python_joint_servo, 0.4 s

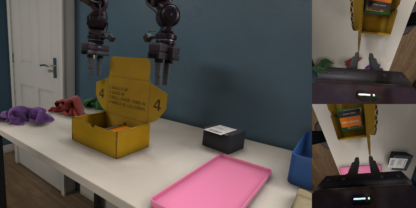R joints 97 6 -125 55 -65 26 54, 603 -96 251, -4 0 -100, 100 -3 -4, 30. L joints 93 28 -114 57 -73 16 31, 605 263 251, -4 0 -100, -100 -1 4, 30. Torso joints 912. Base. Camera -39 -574 330, 78 60 -19, 62 -78 6
right.servo_j([1.686, 0.105, -2.181, 0.963, -1.139, 0.453, 0.943])
right.gripper.move(0.030)
left.servo_j([1.620, 0.486, -1.998, 0.994, -1.274, 0.272, 0.546])
left.gripper.move(0.030)
torso.move(0.912)
base.move(0.000, 0.000, 0.000)

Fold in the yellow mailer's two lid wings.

right.servo_j([1.657, 0.017, -2.233, 0.793, -1.143, 0.532, 0.852])
left.servo_j([1.608, 0.417, -2.015, 0.873, -1.277, 0.310, 0.489])
